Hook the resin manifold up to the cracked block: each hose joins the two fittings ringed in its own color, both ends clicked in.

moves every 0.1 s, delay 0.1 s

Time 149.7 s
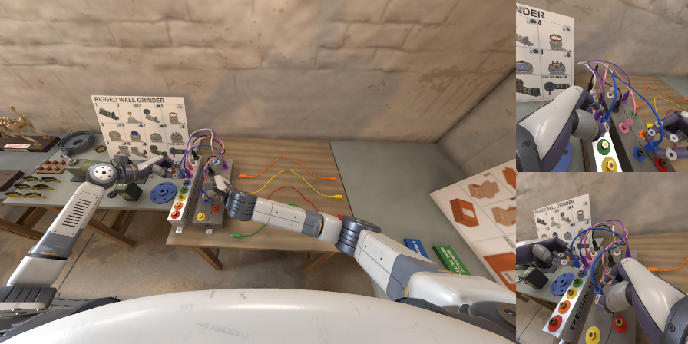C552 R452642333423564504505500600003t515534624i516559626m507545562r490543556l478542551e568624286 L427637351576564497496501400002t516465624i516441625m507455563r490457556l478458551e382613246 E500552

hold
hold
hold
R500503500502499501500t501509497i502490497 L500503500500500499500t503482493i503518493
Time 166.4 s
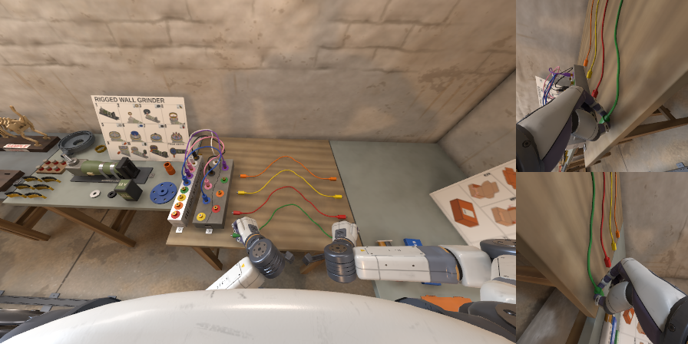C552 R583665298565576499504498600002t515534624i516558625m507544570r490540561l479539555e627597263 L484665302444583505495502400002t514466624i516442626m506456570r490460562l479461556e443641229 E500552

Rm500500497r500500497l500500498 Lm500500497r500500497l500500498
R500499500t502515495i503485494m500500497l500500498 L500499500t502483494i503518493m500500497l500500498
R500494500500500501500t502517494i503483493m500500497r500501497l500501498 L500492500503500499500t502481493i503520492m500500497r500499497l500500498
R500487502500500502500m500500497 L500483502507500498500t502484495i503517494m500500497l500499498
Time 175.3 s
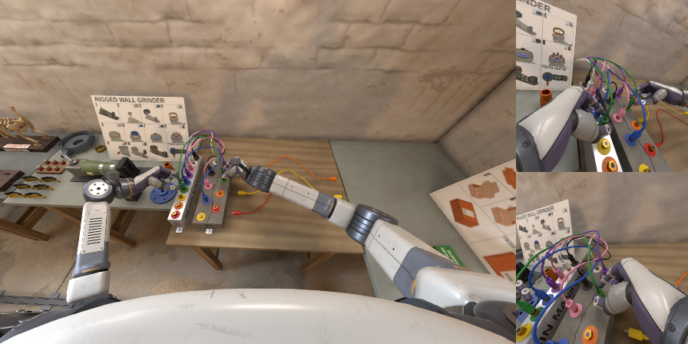C552 R467643358423563504504499600007t517531624i516562625m507545564r490542557l478541552e576617292 L426638342583556499496504400009t517471624i516438626m506455563r490457556l478459551e405632242 E500552

Ri499501500m500498505r500499506l501499505 Lt499499500m500502504r500502504l500500503
Rt499499501m500499504r500500504l501499503 Lm500501503r500501503l500501503
Rm500498505r500499503l500500502 L500500500t498499500i499500500m500501507r500502506l501502506
Rm500499504r500500502l500500502 Ll500501503
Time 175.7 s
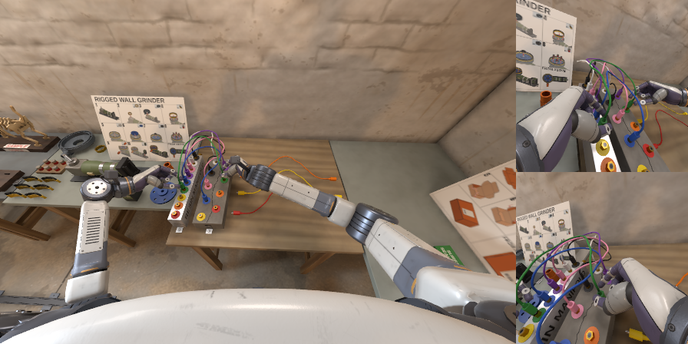C552 R467642358423563504504499600007t516530624i515563625m507543569r490541562l479540556e576617292 L426638342583556499496504400008t516470624i516436626m506456567r490459560l478460555e405632242 E500552

Lm500500504r500500504l500500503
Rt500506500i501495500m499501504r500499504l501500503 L500500501m500500502r500500502l500500502
R501501500 L499500502m500500502r500500502
Ri501495500 Lt500495500i501506500m500500503r500501502l501501502
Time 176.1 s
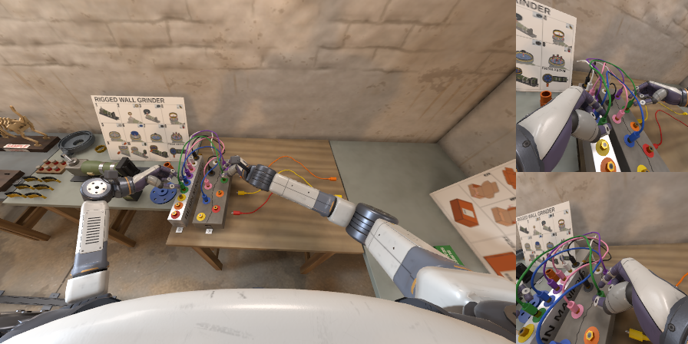C552 R467642358423563504504499600002t516534625i516560626m506543574r490540565l479539559e576617292 L426637342583556499496504400008t515469624i515437626m507457572r490459564l478460558e405632242 E500552

Rt499505500i500495500
Rt499505500i500495500 Lt500495500i501506500r500500501
Ri500495500 Lt500495500i501506500
Rt501503498i501496498 Lt500495500i500506500
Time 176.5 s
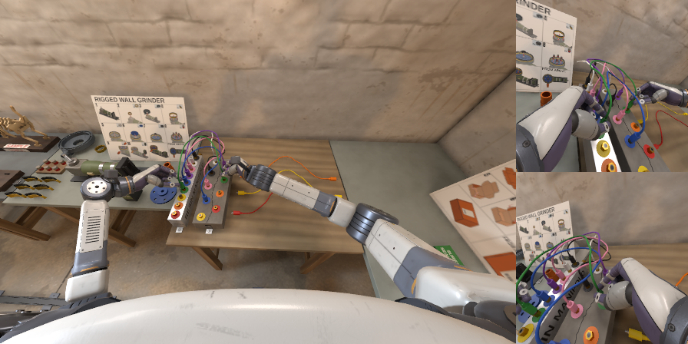C552 R467642358423563504504499600000t515537625i516557626m506543574r490540566l479539559e576617292 L426637343583556499496504400000t515465625i516442626m507457574r490460566l479461559e405632242 E500552

Rt501511497i502489497m500500497r500500498l500500498 Lt500495500i500502500
Rt501514495i502486495r500500497 Lt500496499i500505498
Rt501514496m500500497l501500497 Lt501489497i502512496m500500498r500500498l500499498
Rm500500497r500500497 Lt501487495i503516495m500500497r500500497l501500497
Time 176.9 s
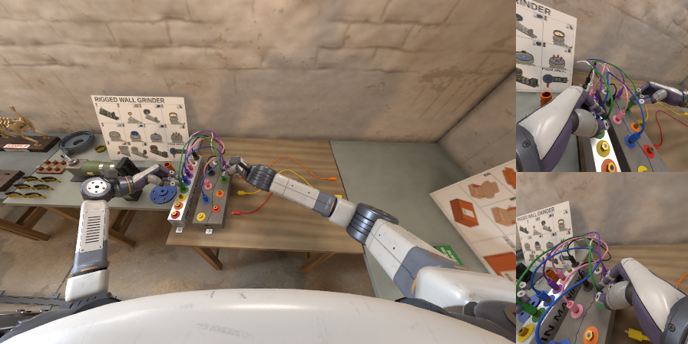C552 R467642358423563504504499600000t515538625i516555626m506543572r490540563l479539557e576617292 L426637343583556499496504400000t515462625i516444626m507457574r490460565l479461559e405632242 E500552

Rm501500497r500500497l501500498 Lt501487496m500500497
Rm501500497l500500498 Lm500500497r500500497l501500497
R500501500m500500497r500500497l500500498 Lt500489497i501512496m500500497r500500497
R500502500 Lt500492497i501509497m500500497l500500498
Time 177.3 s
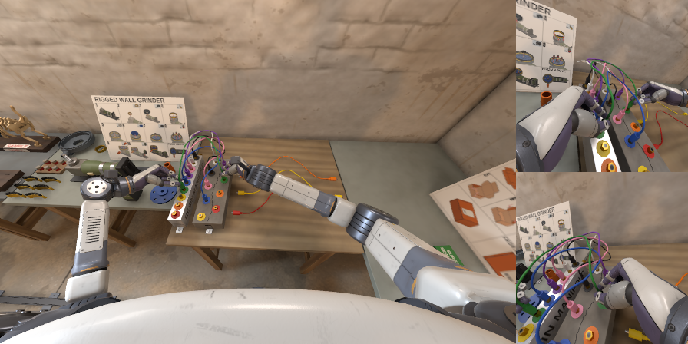C552 R467642358423563504504499600000t515538625i516555626m507543568r491540560l479540555e576617292 L426637343583556499496504400000t516463625i517446626m507457569r490460561l479461555e405632243 E500552

R499503500m500500497r500501497l500501498 L500501501t500492498i501508498m500500497r500499498l500499498
R499505500 L500502500t500491497i501509497
R500508500m500500497l500501498 L500503499t500492498i501508498
R501512500m500501498r499501498 L500505498i501509497
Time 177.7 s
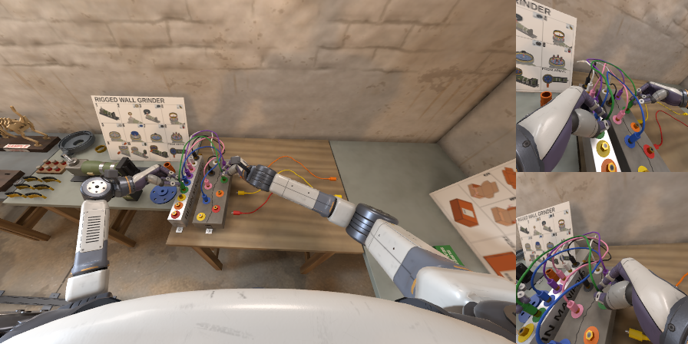C552 R467643358422563504504498600000t516538625i516555626m507544565r491541558l479541553e576617292 L426637343583556499496504400000t516463625i516445626m507457567r491459560l479460554e405632243 E500552

R501514500 L500508499t500490497i501510497
R501515500 L500510501t500489497i501511497m500499499r499499499
R501515501m500501499r500502499l500501499 L499512502t500488496i502512496r499499498l500499499
L499513502t499487496i502513496m500499498
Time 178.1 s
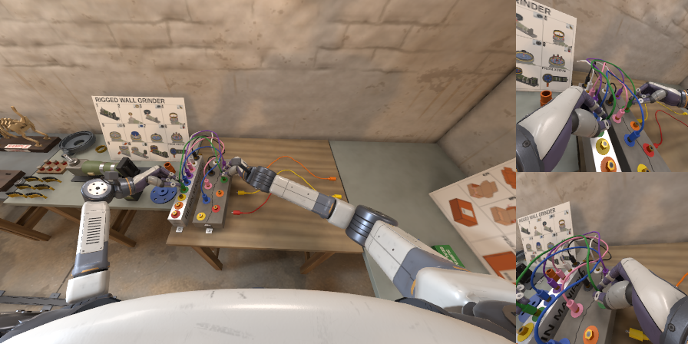C551 R466644358422562505504497600000t518538625i516555626m507544564r490541556l479541552e575618292 L426638343583555499496505400000t517463625i516446626m507456566r490459559l479460554e405632243 E500552

Lt498486495i502514495m500499498r500499498l500499498
L499512501m500500498r500499498
Lm500500498
Ll500500499
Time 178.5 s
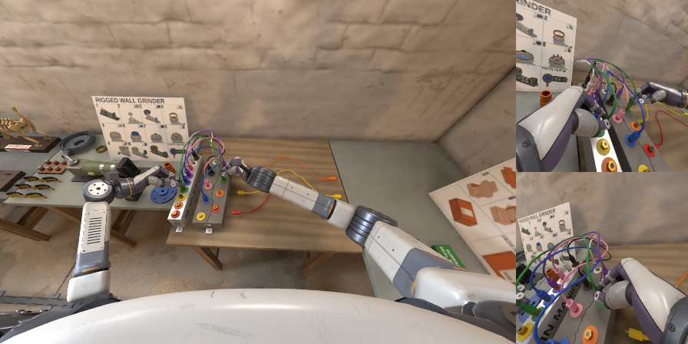C551 R466644359422562505504497600000t518538625i516555626m507545563r490543556l478542551e575618292 L425639343583555500496505400000t519463625i516447626m507455564r490457557l478458551e405632243 E500552

hold
hold
R500516501 L500513501
R500518501 L500515501
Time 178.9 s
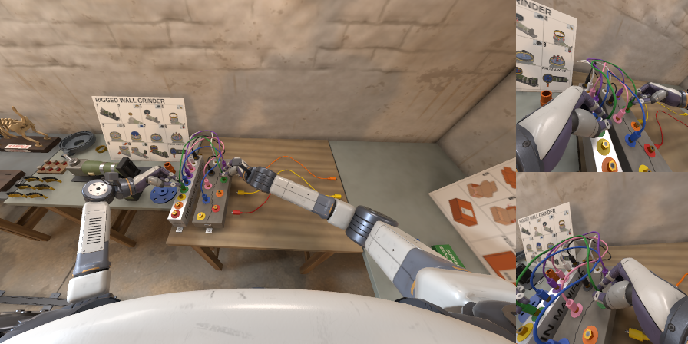C551 R466644359421562505504497600000t519538625i516555626m507545563r490543556l478542551e575618292 L425639343583555500496506400000t519463625i516447626m507455563r490457556l478458551e405632243 E500552

R499519501 L500516501
R499518501 L500516501
hold
L499516500
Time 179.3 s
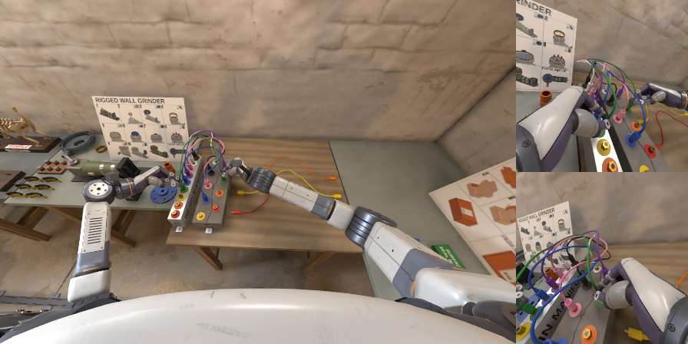C551 R466645359422562505504497600000t519538625i516555626m507545563r490543556l478542551e575619291 L425639344584555500496506400000t519463625i516447626m507455563r490457556l478458551e405632244 E500552

hold
hold
hold
hold
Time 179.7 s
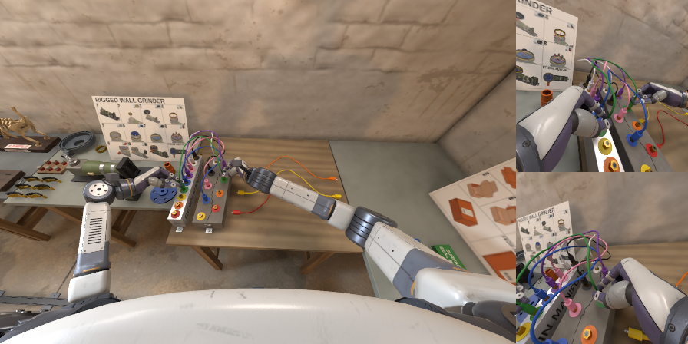C551 R467645359422562505504497600000t519538625i516555626m507545563r490543556l478542551e575619291 L425640343583555500496506400000t519463625i516446626m507455563r490457556l478458551e406632243 E500552

R499511501t498517494i503484494 L501509500t498483494i503517493
R499507501e501497503 L501506500t498482494i503518493
R499503501t498518494i503483494 L501503501
R498500501 L501501501
R498499501 L501500500
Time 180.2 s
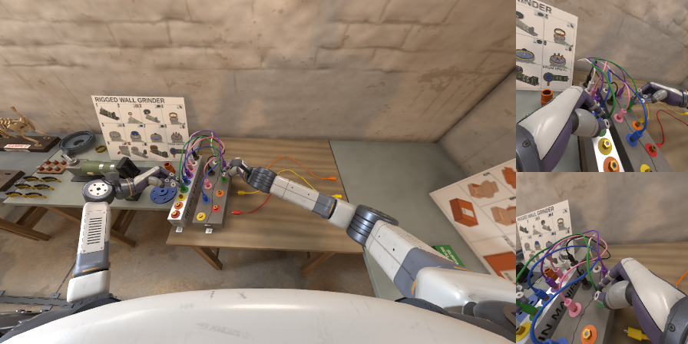C552 R467644358423563505504498600000t519537625i517554626m507545563r490543556l478542551e576617291 L426639343583556499496504400000t518462625i516446626m507455563r490457556l478458551e406632242 E500552

Rt498518494 L501500500
R499500500t498512496i501490496m500499502r500499502l500499501 Lt498489496i502511496m500500502r500500502l500501501
R501499500t498501498i500501498m500498507r500498506l501499503 L499500500501500500500t498500498i500499498m500501506r500502506l501502505
R504497500502500500500t497493499i498509499m500500508l501498507 L495498500504500500500t498508499i499491499m500503509r500502505
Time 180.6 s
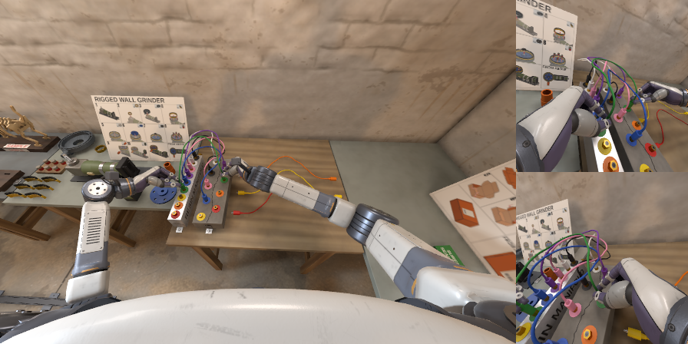C552 R467644358423563504504499600000t517537625i516555626m507545564r490542557l478541551e577617291 L426639342583556499496504400000t517462625i516446626m507455564r490458557l478459551e406632242 E500552

R509493500504500500500t498491499i499510499m500499508r500499508l500499505 L490494500507500500500t498509499i499490499m500501506r500502507l501501507
R517486498506500499500t498491499m500500505r500499505 L484485499511500501500t498508500i499490500
R523480497507500498500t499496500m500499503r500499503l500500502 L481475499515499502500t499504500i499496500m500500502r500500504
R528475497508501494500i500501500r500500501 L484463499516498506500t500501500m500500502
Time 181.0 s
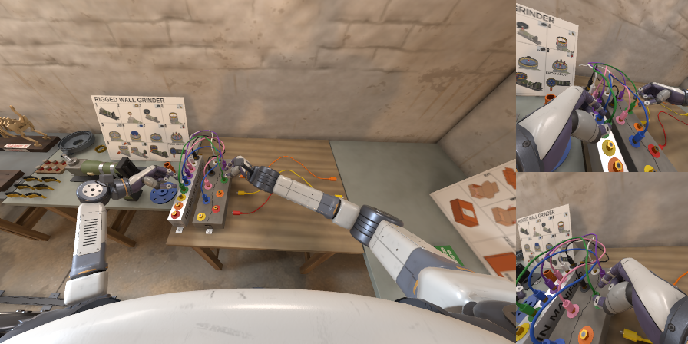C552 R473639357424564509504491600011t515528624i515565625m507544574r490540565l478540557e582617289 L420634342582556507496518402010t515471624i515435625m507457571r490460565l479461559e405632241 E500552

R530474496507501490500r500500501e526484504 L491456498515497511500
R531476496506502486500t501501500l500500501e525479508 L498456498513496515500m499499502
R533480495505502484500 L503462498511495516500
R537482495504503483500 L508464499510494516500
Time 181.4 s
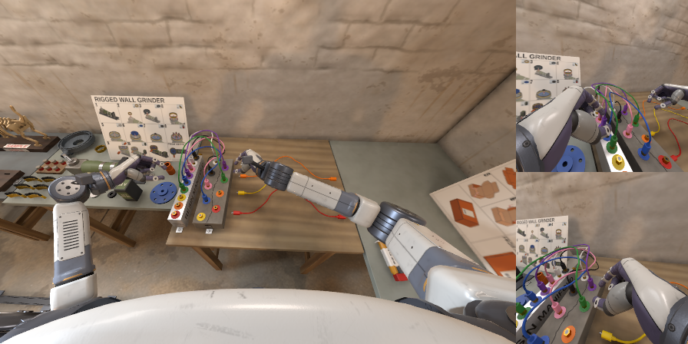C552 R484631356434573516505483598010t515529624i515565625m507543574r490540566l478540559e592610291 L418619342572566520496534406010t515471624i515435625m506457573r490460566l479461559e402630239 E500552

R542484494503503483500l501499501 L514465499508493517500e496498500
R548486494501504483500 L521470500505493517500
R553488493500504482500e531473498 L528475502503493518500
R555492493499504482500e531473495 L534484503501493518500
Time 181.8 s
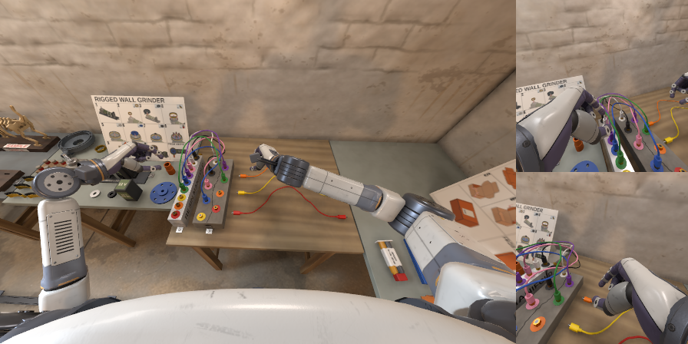C552 R502625354453586521505478597010t515529624i515565625m507543574r490540566l479539560e603601291 L423607343553578533496542409011t515471624i515435625m506456574r490460566l479461559e400629240 E500552

R556495493499504481500e531474492 L540491503501492518500
R556498493499504481500e529478488 L544497503501492518500
R556500493499504481500e527478487 L546499503501492518500
R556502493499504482500 L546500503501492518500
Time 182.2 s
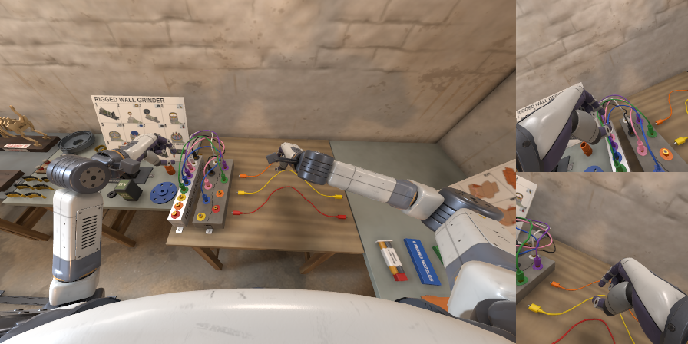C552 R528623350481596523505478597010t515529624i515565625m507543574r490540566l479539560e615592287 L440604344525589539495542409011t515471624i515435625m506456574r490460566l479461559e403629249 E500552

R556504494499504482500 L546500503501491518500
R555508494499504482500 L545499504500492518500
R554513494499504482500 L545500504500492518500
R553518494498504482500e518488481 L545501504498492517500
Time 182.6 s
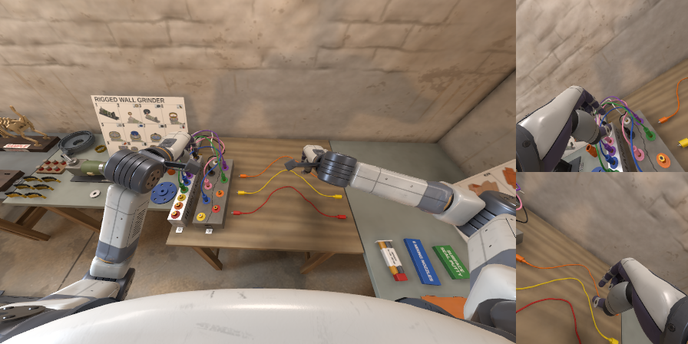C552 R552626348506597522505478597010t515529624i515565625m507543574r490540566l479539560e624586279 L457603345498591541495541409011t515471624i515435625m506456574r490460566l479461559e415630266 E500552

R550521494497504483500e515489483 L544503504496493517500
R547523495495504483500 L543509505494494517500
R543526496494503483500 L541518505492494518500
R537527497494503483500 L538531504491494518500
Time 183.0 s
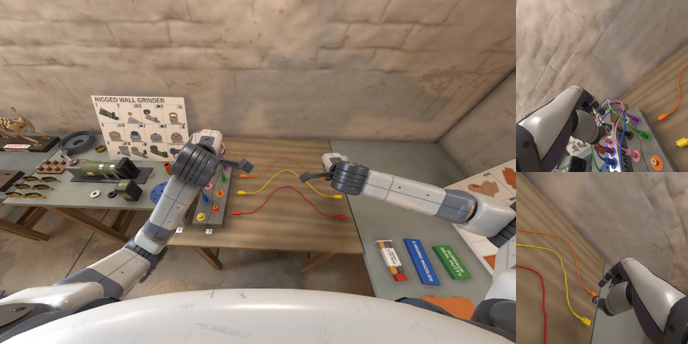C552 R569634345527595516505482598010t515529624i515565625m507543574r490540566l479539560e629583273 L472606346476591535495535406011t515471624i515435625m506456574r490460566l479461559e431627280 E500552

R530527497495503483500 L532541504490495517500
R523526497495502483500 L526551503490496517500
R518527498495502483500 L521556503490496517500
R511527499494501484500 L515559502491497516500
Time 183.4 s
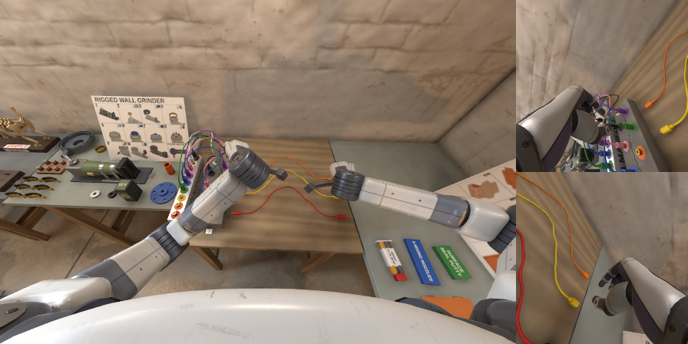C552 R582644344548587508505488599010t515529624i515565625m507543574r490540566l479539560e627586274 L483623347452585521495521402011t515471624i515435625m506456574r490460566l479461559e441628282 E500552

R506528500494501486500e485513515 L510559502491498514500e512504496
R502524501495501490500 L505555502491499510500e507504495
R500519501496501493500 L502550502491499506500e506504495
R500514500497500497500 L500541501493500503500
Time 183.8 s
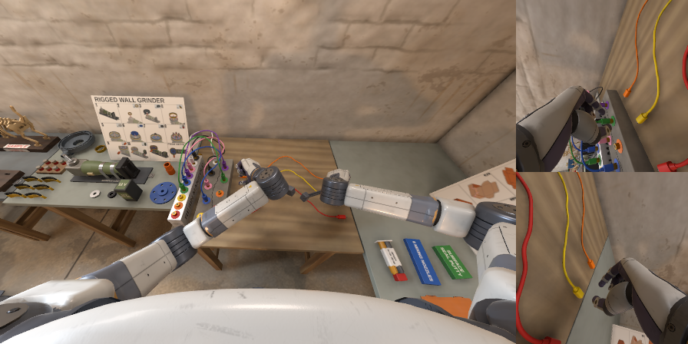C552 R585655343564577500505496600010t515529624i515565625m507543574r490540566l479539560e622591279 L486647348436577507496506400011t515471624i515435625m506456574r490460566l479461559e446629280 E500552

R500511499498500499500 L500533499496500501500
R500508500499500500500 L501524499
R500505500 L501516500i501500500
R500503501 L500509501
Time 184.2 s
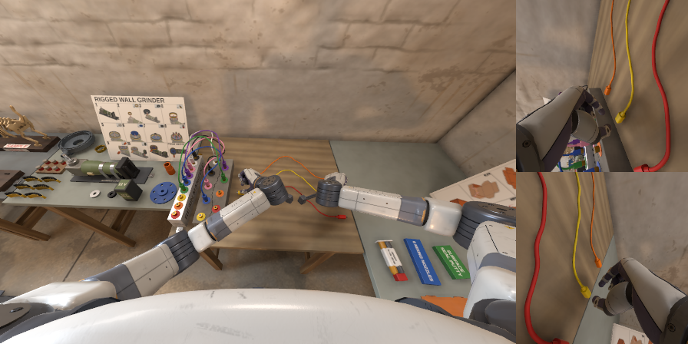C552 R585658344564577499505497600010t515529624i515565625m507543574r490540566l479539560e620592280 L486657348435576504496502400011t515471624i515435625m506456574r490460566l479461559e446630278 E500552

hold
L500501500i499500500
hold
hold
R500502499500501500500 L500502500
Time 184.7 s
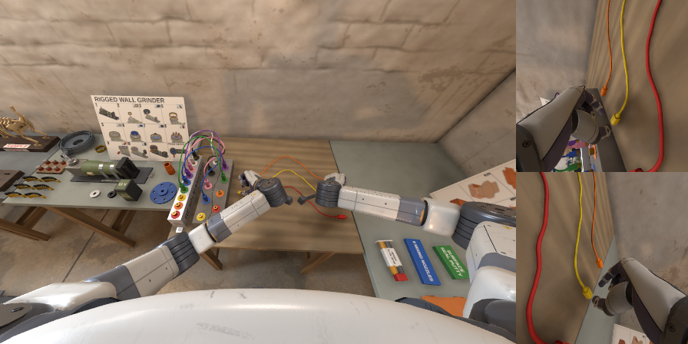C552 R585658344564577499505497600010t515529624i515565625m507543574r490540566l479539560e620592279 L486659348436576505495502400011t515471624i515435625m506456574r490460566l479461559e446631277 E500552

R499503498500502500500 L500504500499501500500
R499506498500502500500 L500506500
R499508499500502500500 L500508500
R500511499 L500510500
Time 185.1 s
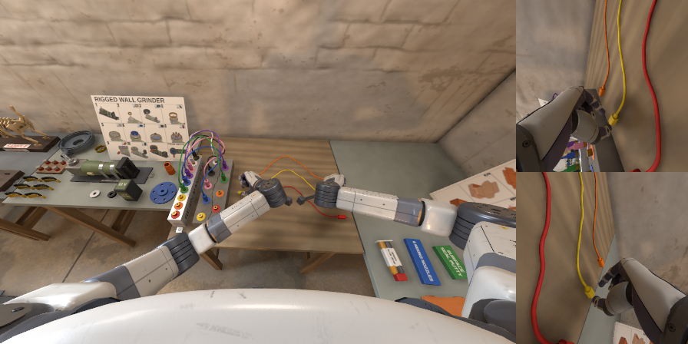C552 R585661343564577497508497600010t515529624i515565625m507543574r490540566l479539560e619594280 L486661348436576504495501400011t515471624i515435625m506456574r490460566l479461559e446631277 E500552

R500511499 L500511500
R500510500 L500511500
R500508500 L500509500
R500506500 L501506500
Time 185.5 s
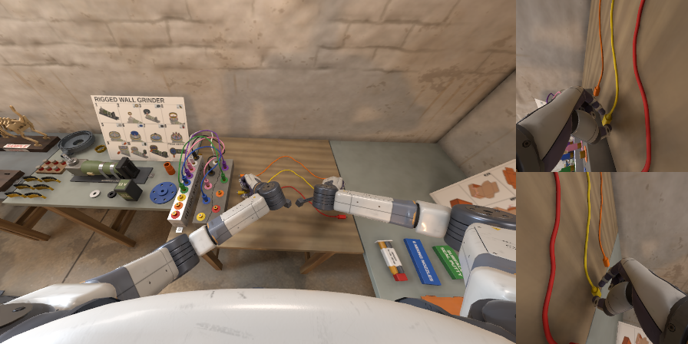C552 R585664343564576497508497600010t515529624i515565625m507543574r490540566l479539560e618596280 L486665348436576504495501400011t515471624i515435625m506456574r490460566l479461559e447631276 E500552

R500504500 L500503500
hold
Lt500499500
Rt500505500i500497500 Lt500496500i500504500
hold
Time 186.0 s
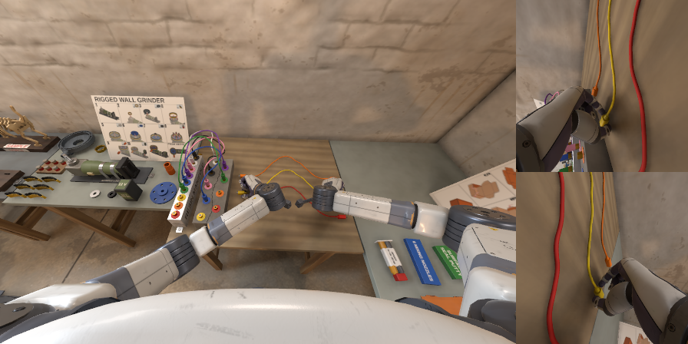C552 R585665343564576497508497600010t515529624i515565625m507543574r490540566l479539560e618596280 L486666348436576505495501400010t515471624i515435625m506456574r490460566l479461559e447632275 E500552

Ri500497500 Li500504500
Rt500504500i500497500 Lt501496500i501505500
Rt500504500i500496500
Rt500501500i500501500 Lt501496500i501505500
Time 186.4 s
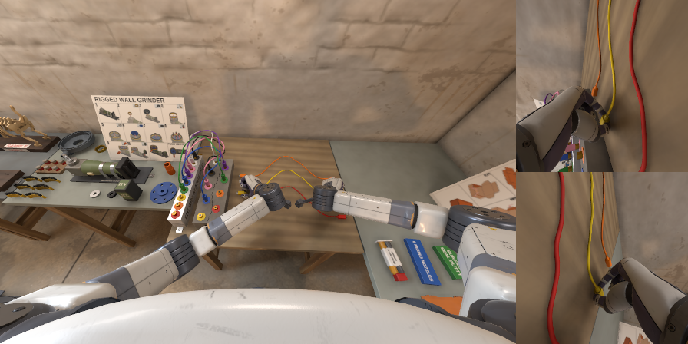C552 R585665343564577497508497600003t515534625i515562625m507543574r490540566l479539560e618596280 L486666348436576505495501400005t515467624i516439626m506456574r490460566l479461559e447632275 E500552

Rt501505498i501495498m500500499r500500499l500500499 L500501500t500498499i500504498
Rt501510496i502490496m500500497r500500497l500500497 Lt501492497i501510496m500500497r500500498l500500498
Rt501513495i502487495 Lt501489496i502512495r500500497
Ri502488496m500500497r500500497l501500497 Lt501493498i501507498l501500497
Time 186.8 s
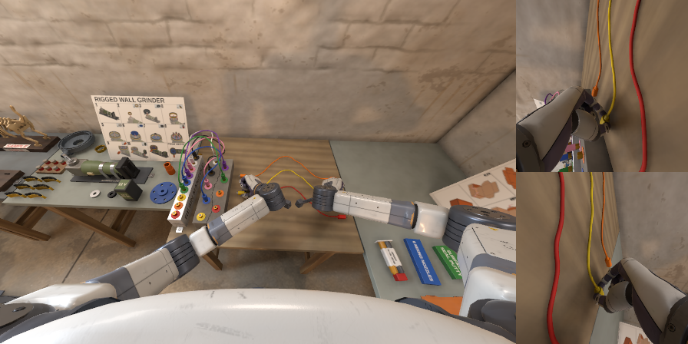C552 R585665343564577497508497600001t515535624i516560624m507543572r490540564l479539557e618596280 L486666348436576505495502400003t515467624i516441625m506456572r490460564l479460558e447632275 E500552

Rm500500497r500500497l501501497 Lt501495499i501504499m500500497r500500497
Rm500500497r500500497 Lm500500497r500500497l501500498
Rm500500497r500500497l500500498 Ll500500498
Rm500500497r500500497l500500498 Lt501493498i501506498m500500497r500500497l500500498
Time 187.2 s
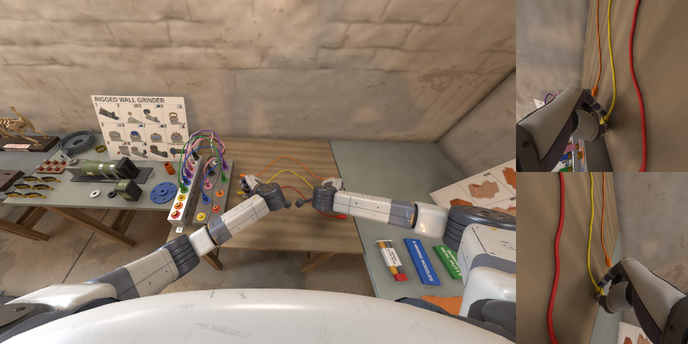C552 R585665343564577497508497600001t515536624i516560625m507544567r491540560l479539554e618596280 L486666348436576505495502400004t515467624i516441625m506456569r490460561l479460555e447632275 E500552

Lt501491498i501508498m500500497l500500498
Rm500500497r500501497l500501498 Lt501490497i501509497r500499497l500499498
R500495500500500501500t502515495i502485495m500500497 L500495500501500499500t502485495i502514495m500500497l500499498
R500485500t502516495i502484495 L500485500503500498500t503482494i503516494r500499498
R501471500500500504500m500501498r499501499l500501499 L499471500505500496500t502488496i502511496m500500497l500499498
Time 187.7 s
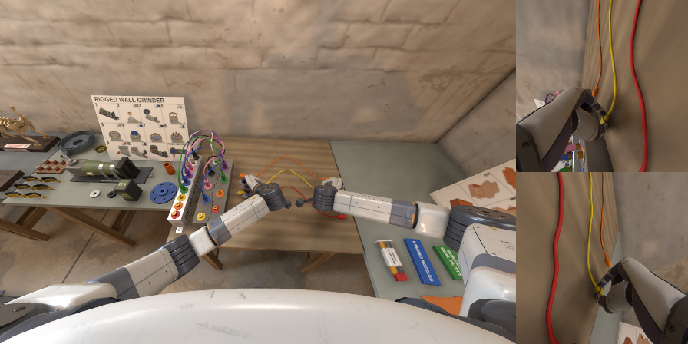C552 R585663343564577497508498600001t515536624i516560625m507544564r491541557l479540552e619595279 L486663347437577506495503400002t515466624i516441625m506456565r490459558l479459552e446632275 E500552

R501458500500500508500t502516494i503484494e518476493 L499458499505501492500t501493498i501506498r500499498e488497504
R500448499500500513500r499501499e523469489 L497449499505501487500m500499498e485497505
R497443499501500517500e523468486 L495443499505501483500r499499499
R490442497501500519500e521471485 L491442498505501482500i501508498r499499500
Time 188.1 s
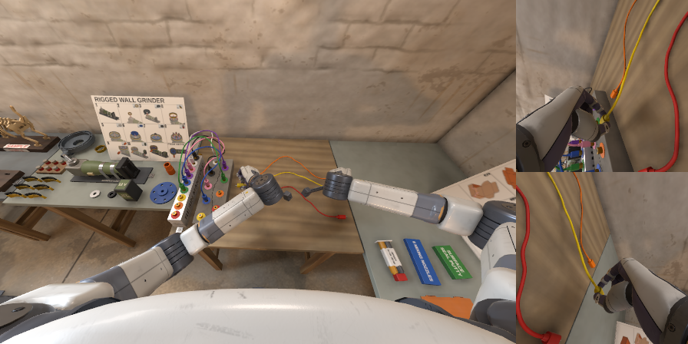C552 R584645343550586498508498600001t515536624i517560625m507545563r490541556l478541551e627585275 L486645348450586512495511401003t515466624i516440625m506455563r490458556l478459551e441631277 E500552

R483443496501499519500r500502499l500501500 L489443497504502482500
R475446494500499518500 L485447496504503483500t501491498i501509497r500499500
R470451493500500517500 L483451496503503484500t501492498
R465455493500500516500 L480455496503502484500t501493498i501507497
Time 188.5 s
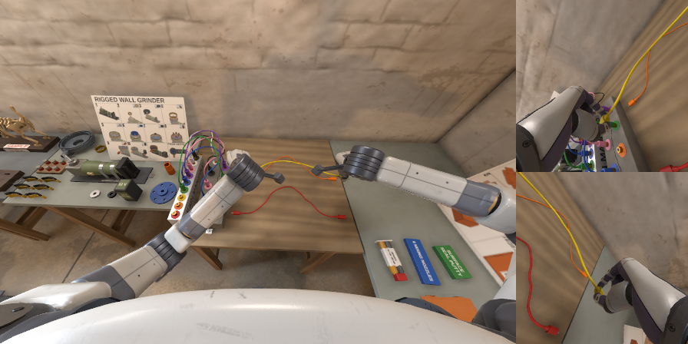C552 R572621340525597499508499600001t515536624i517560625m507545563r490543556l478542551e631577273 L481621346475595519495518402003t515466624i516441625m506455563r490457556l478459551e436630277 E500552

R460459492501500515500 L478459496503502485500i501507498e486496503
R456466491501500514500 L477467495502503486500t501492498i501508498e475493505
R451473490500500515500e485500523 L475472494500503486500t501493498i501507498e473493503
R447480489500499515500e482504525 L473480494499503486500e478498494
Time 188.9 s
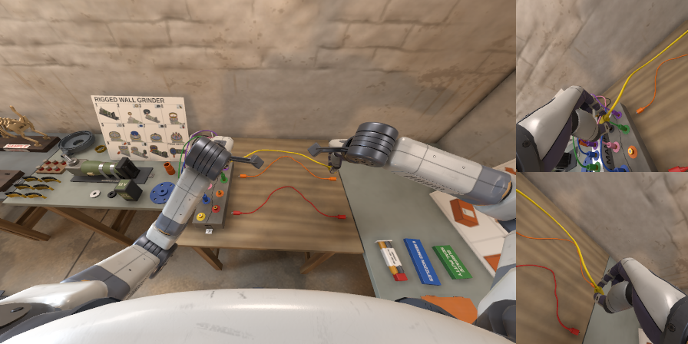C552 R554608336505600500507499600001t515536624i517560625m507545563r490543556l478542551e627576280 L472608344496598521495521402003t515466624i516441625m506455563r490457556l478459551e428628279 E500552

R446487488500499515500e478508526 L473487494499503485500e483504485
R445493488501500515500e475514526 L473494494499503485500
R444498488501500516500e471516525 L472498494499503485500
R443500488500500516500 L472500494499503485500
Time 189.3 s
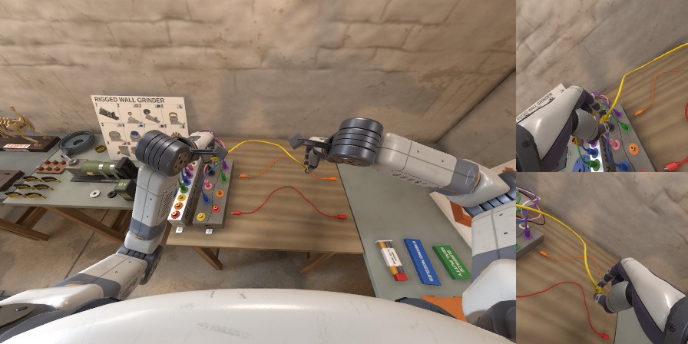C552 R531606332484599502507500600001t515536624i517560625m507545563r490543556l478542551e617580290 L462606342516597520495521402003t515466624i516441625m506455563r490457556l478459551e421630271 E500552

R444501488500499515500 L472501494499503485500
R444500488501499515500 L472501494499503485500
R445501488501500515500 L472501494499503486500
R444501487501500516500 L472501494499503485500
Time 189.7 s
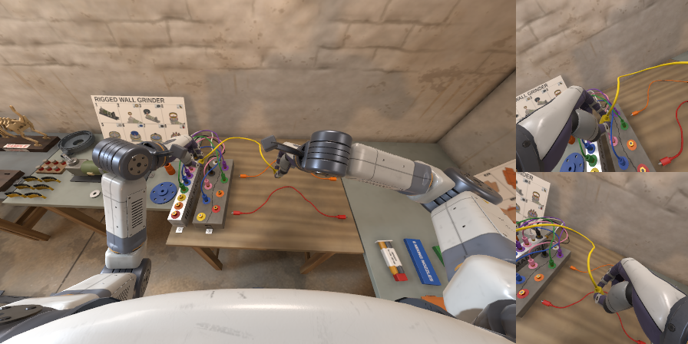C552 R508606327464593502507500600001t515536624i517560625m507545563r490543556l478542551e604589298 L452606339537591518495521402003t515466624i516441625m506455563r490457556l478459551e417633261 E500552

R444502487501500516500e462522512 L472501494500503485500
R443502487501499516500e461521510 L472501494499502485500
R443502488501499516500e459522506 L472502494498502485500
R444504488501499516500e459525501 L472504494497503485500
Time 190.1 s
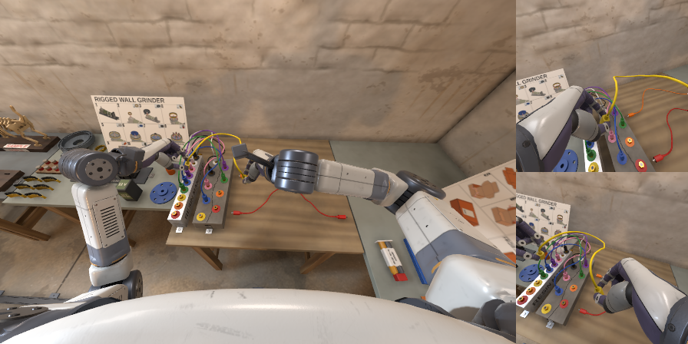C552 R487606323447585503506500600001t516536624i517560625m507545563r490543556l478542551e588598302 L442606337553583515496520402003t515466624i516441625m506455563r490457556l478459551e416634254 E500552

R445508488501500516500e462527496 L473508495496503485500
R446515488501500516500e465530491 L473514494495503485500
R449523489500500516500e470532484 L475520495495503485500
R454533490500500513500e475532480 L477528495494502487500
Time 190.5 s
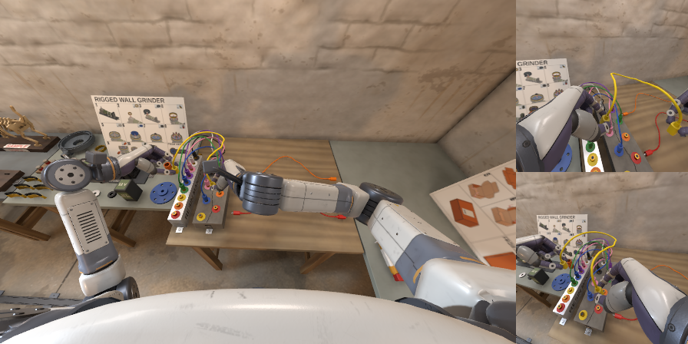C552 R462612318428570503505501600001t516536624i517560625m507545563r490543556l478542551e574609300 L431612334572569507495514401003t515466624i516441625m506455563r490457556l478459551e415635249 E500552

R459541491501500510500t503516494e479529478 L481535496493501490500
R469545493501500506500e485524479 L486539497493500494500t501491497i502509497
R480547496e493520480 L491540499493500498500t501493498i501507498
R491544498e500515483 L496537500494500500500t501491497i501509497
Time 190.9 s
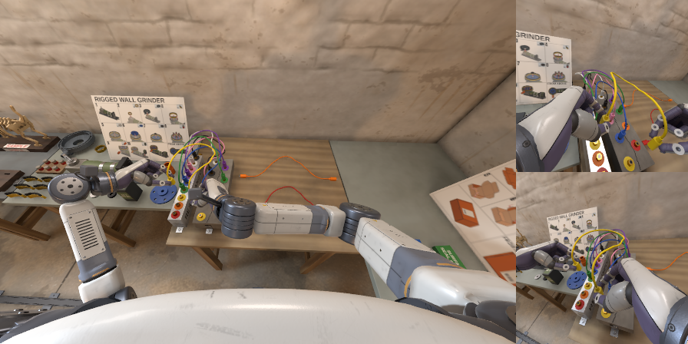C552 R451627315424564504505501600001t517535624i517560625m507545563r490543556l478542551e567619291 L426625333577564501496506400003t515466624i516441625m506455563r490457556l478459551e417636244 E500552

R498537500 L499532500495500501500t501492498i501508498
R501528501 L500525500496500501500t501493498i501507498
R501520500 L500517500
R500513500 L500511500
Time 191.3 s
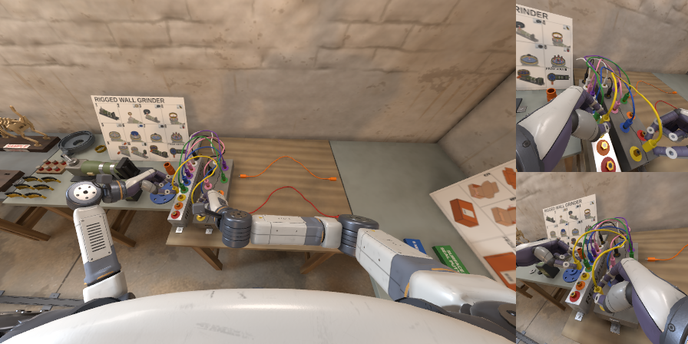C552 R450640315424564504505500600001t517535624i517560625m507545563r490543556l478542551e568623286 L426636333576565497496500400003t515466624i516440626m506455563r490457556l478459551e418637242 E500552

R500507500 L500506500
hold
R501501500
hold
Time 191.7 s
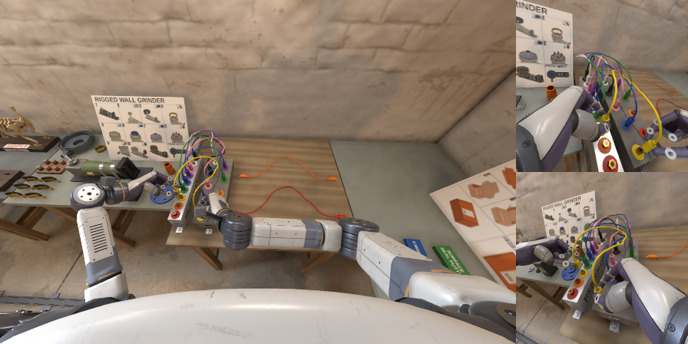C552 R450642315424564504505500600001t517535624i517560625m507545563r490543556l478542551e568624286 L426637333576565497496500400003t515466624i516440625m506455563r490457556l478459551e418637241 E500552

hold
hold
R500503500503499499500t502518494i502482493 L500502500502500497500i501509497
R500506500505499498500t502518493 L500505500503500495500
R500507500504499498500 L500506500
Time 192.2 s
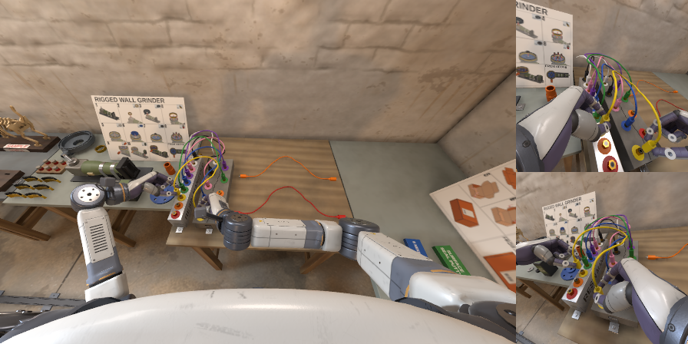C552 R451643315424565505504497600001t517535624i516560625m507545563r490543556l478542551e568624285 L426638333578562498496503400003t515466624i516441625m506455563r490457556l478459551e420638241 E500552

R500505500 L500504500t500492497
R500505500 L500504500
R500505500e500500501 L500505500
R500504500e499499502 L500504500
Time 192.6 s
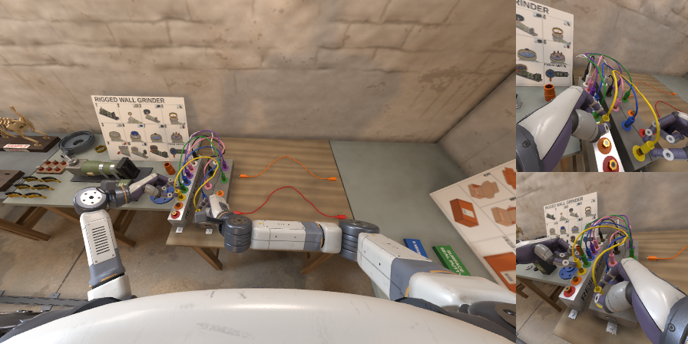C552 R451645315425566506504496600001t517536624i516560625m507545563r490543556l478542551e568624285 L426640333579561499496503400003t515466623i516441625m506455563r490457556l478459551e420638240 E500552

R500504500 L500503500
Lt501491498i501509497
Rt500518493 Lt501489497i502511496
L500502500500500500500t501486496i502513495
